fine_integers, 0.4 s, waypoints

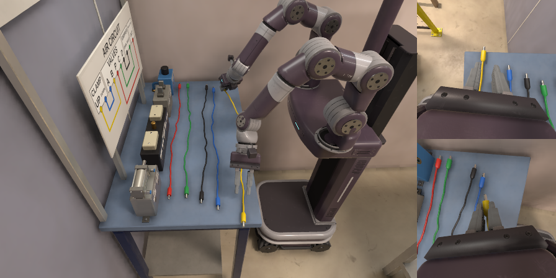R 425 -250 82, 27 -54 -80, -92 -38 -5, 14. L 395 349 76, 10 66 -75, 99 -15 -1, 27. Base. Camera 498 835 787, 1 -72 -70, -100 1 -2
42516,-25020,8237,22434,-15321,7924,1371,39532,34884,7647,-19506,-16640,-7347,2726,0,0,0

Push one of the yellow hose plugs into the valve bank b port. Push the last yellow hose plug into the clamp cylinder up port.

42533,-25016,8230,22432,-15322,7926,0,38814,35616,7492,-18987,-17287,-7336,2725,0,4,0
